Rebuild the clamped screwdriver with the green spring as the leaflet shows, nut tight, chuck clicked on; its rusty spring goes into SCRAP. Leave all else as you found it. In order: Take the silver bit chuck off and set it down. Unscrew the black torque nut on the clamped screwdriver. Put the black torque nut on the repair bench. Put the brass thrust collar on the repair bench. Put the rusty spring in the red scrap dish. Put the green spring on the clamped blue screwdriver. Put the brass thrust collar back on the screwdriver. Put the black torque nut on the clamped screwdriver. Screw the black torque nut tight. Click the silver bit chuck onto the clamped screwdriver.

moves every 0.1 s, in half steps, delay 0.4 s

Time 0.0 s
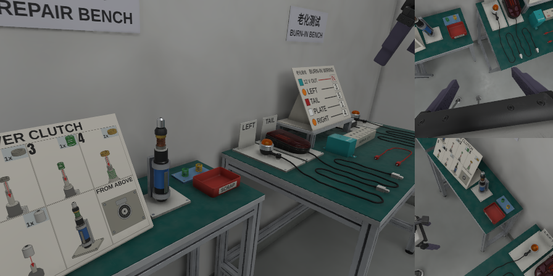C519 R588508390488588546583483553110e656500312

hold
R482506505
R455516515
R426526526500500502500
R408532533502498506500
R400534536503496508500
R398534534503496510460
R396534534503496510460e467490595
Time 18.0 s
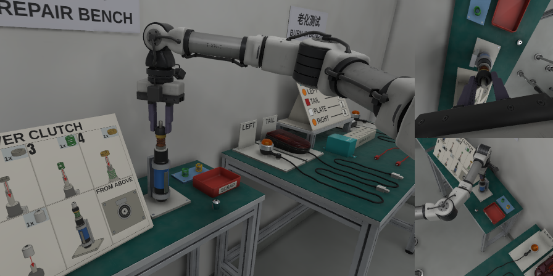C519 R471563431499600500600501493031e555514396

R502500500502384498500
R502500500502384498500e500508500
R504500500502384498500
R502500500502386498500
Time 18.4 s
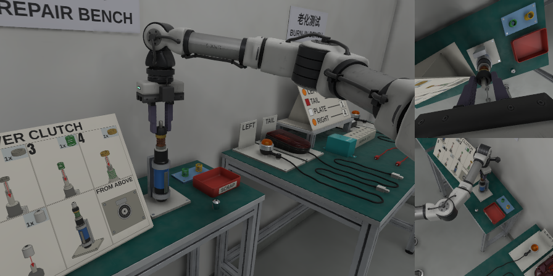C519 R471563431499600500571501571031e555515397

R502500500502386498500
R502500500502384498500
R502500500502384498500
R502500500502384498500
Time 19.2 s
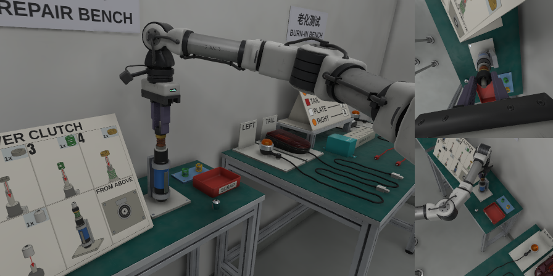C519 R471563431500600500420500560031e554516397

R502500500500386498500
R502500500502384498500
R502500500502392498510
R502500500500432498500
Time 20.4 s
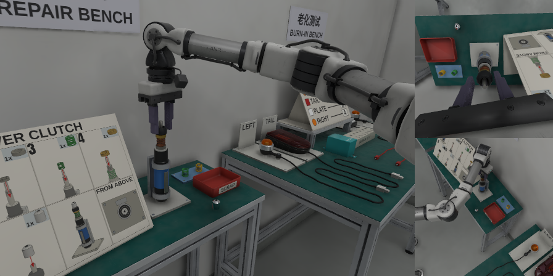C519 R471563431500600500441500420041e555517397

R500500500500614502500
R500500500500614502500
R500498500500614502500
R500500500500614502500
R500500500500614500500
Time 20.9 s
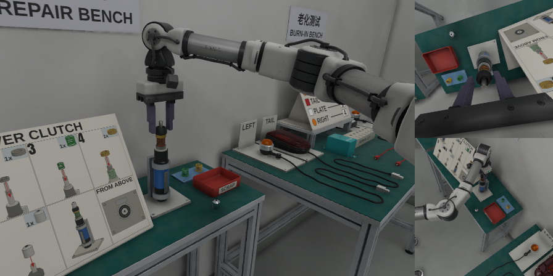C519 R471563431500600500411500453041e554518397

R500500500498614500500
R500500500500616502500
R502500500500616502500
R502500500500614502500e504502502
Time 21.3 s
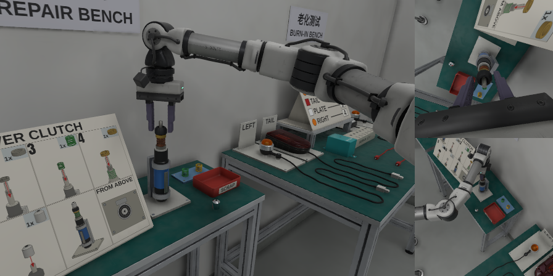C519 R471563431500600501407500536041e554517397

R500500500500614500500
R498500500500614500500
R500500500500614500500
R500500500500614502500
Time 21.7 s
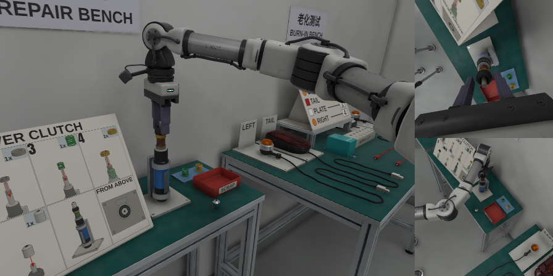C519 R471563431500600500465500594041e555516397

R500500500500616502500
R500500500500616500500
R500500500500614500500
R500500500500614500500
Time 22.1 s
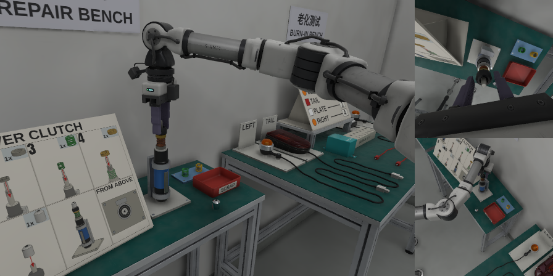C519 R471563431500600500547500588041e554515397

R500500500500614500500e498502500
R500500500500614500500
R500502500500614502500
R500500500500616502500
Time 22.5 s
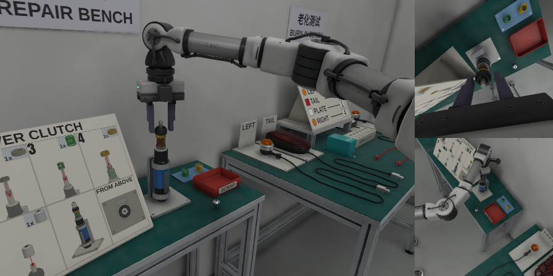C519 R471563431500600500598500522041e554514396

R500500500500608500460
R500500500500568500500
hold
hold
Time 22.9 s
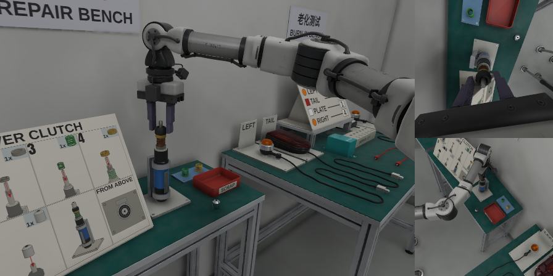C519 R471563431500600500581500441041e555513396

hold
hold
R502498500500452498500
R502498500500404498500
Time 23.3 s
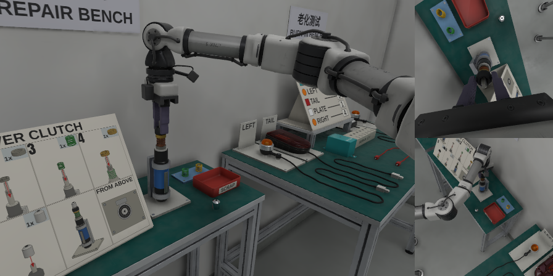C519 R471563431500600500551500414031e555513396

R502498500500386498500
R502498498500386498500
R502498498500384498500
R502498498500384498500
R502498498500384498500
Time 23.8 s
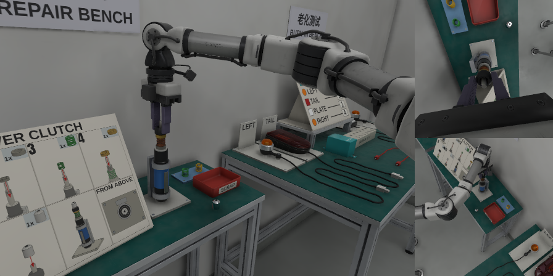C519 R471563431500600500583500444031e555513396

R502498498500384498500
R502498498500384498500
R502498498502384498500
R504498500502384498500
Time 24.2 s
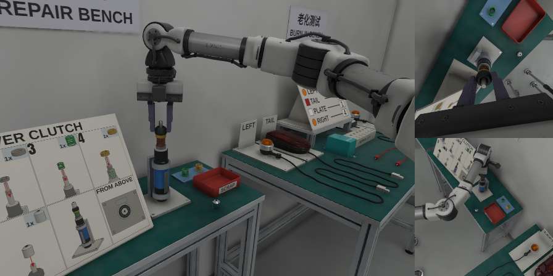C519 R471563431499600500597501525031e555514397

R504498500502384496500
R504498500502384496500
R502498500502384498500
R502498500502386498500
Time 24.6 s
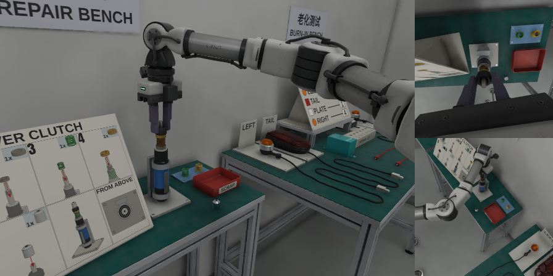C519 R471563431499600500545501589031e555515397

R502498500502386498500
R502498500502384500500
R502498500500384500500
R502498500500386500500
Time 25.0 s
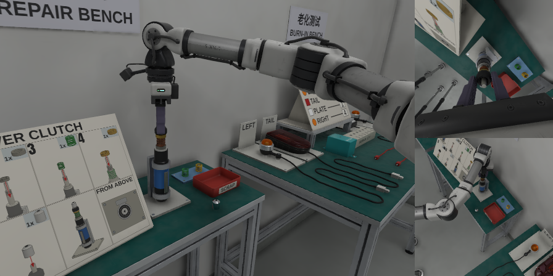C519 R471563431500600499462500593031e554516397

R502498500500386500500
R502498500500386498500
R502498500500384498500
R502498500500384498500
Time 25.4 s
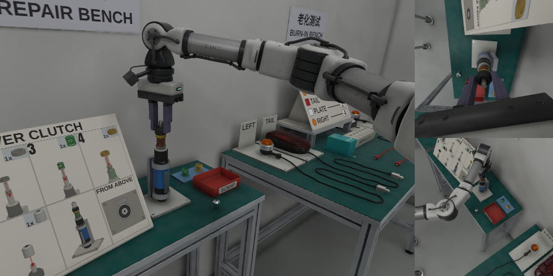C519 R471563431500600500405500532031e554516397

R502498500502394498510
R502498500502434498500
R502498500500474498500
hold
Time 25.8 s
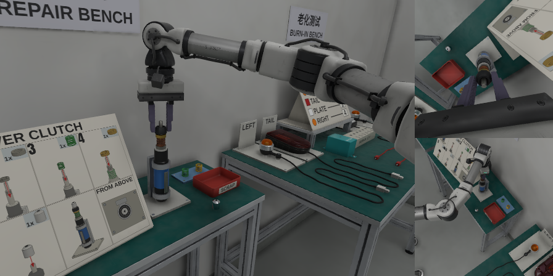C519 R471563431500600500413499450031e554517397

hold
hold
hold
R500500500500548500500e500506500
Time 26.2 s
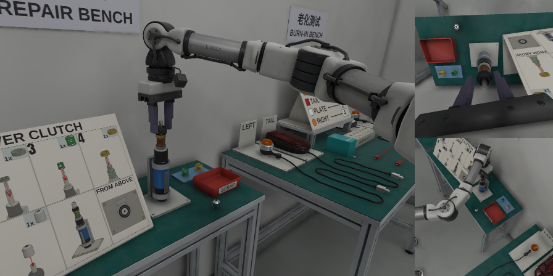C519 R472563431500600500441500419041e554517397

R500500500500596502500
R498502500500614502500
R500500500500614500500
R500500500500614500500
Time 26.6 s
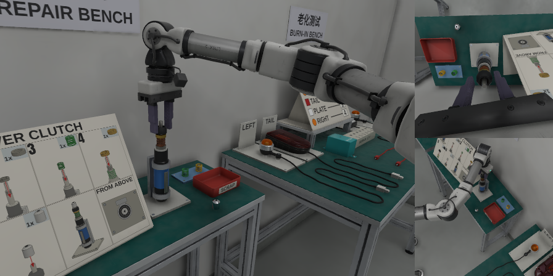C519 R471563431500600500437500422041e554517397

R500500500500614500500
R500500500500614502500
R500500500500614502500
R500500500500616500500
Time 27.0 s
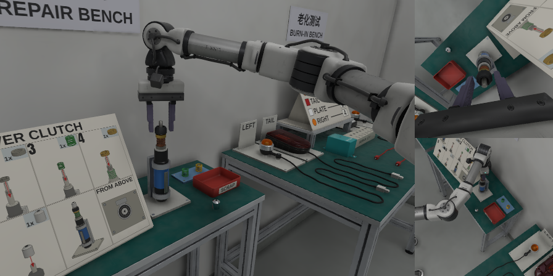C519 R471563431500600500400500494041e554517397

R500500500500616500500e498502500
R500500500500614500500
R502500500500614502500
R500500500500614502500
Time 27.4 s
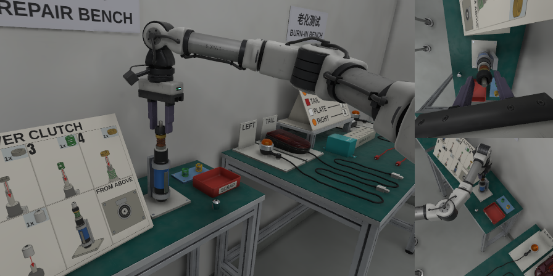C519 R471563431500600500429500571041e554516397

R500500500500614500500
R500500500500614500500
R500500500500616500500
R500500500500616500500
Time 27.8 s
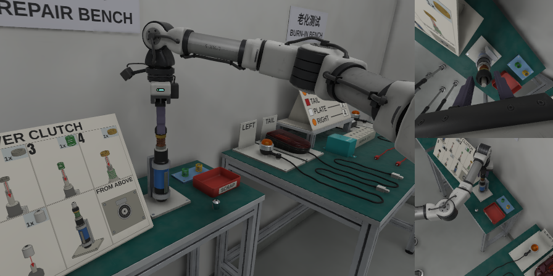C519 R471563431500600500507500600041e555516397

R500500500500614502500
R500500500500614502500e500500502
R500500500500614500500
R500500500500614500500
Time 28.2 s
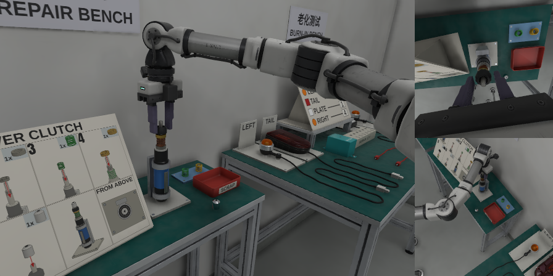C519 R471563431500600500580500560041e554514396

R500500500500614500500
R500500500500616500500
R500500500500608500460
R500500500500568500500
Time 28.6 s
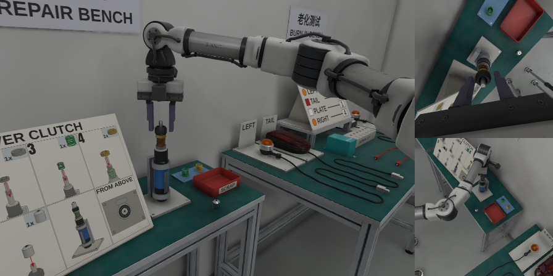C519 R471563431500600500598500480041e555514396

hold
hold
hold
hold
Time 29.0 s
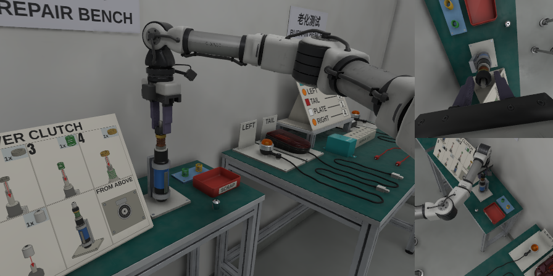C519 R471563431500600500554500416041e554512396

R500500498500500500500
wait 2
R500498498500452500500
R500498498500404500500
R500498498500386500500
R502498498500384498500
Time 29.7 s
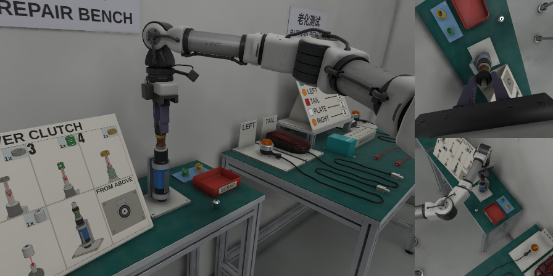C519 R471563431500600500551500414031e554512396

R502498498500382498500
R502498498500382498500
R502498498500384498500
R502498498500384498500
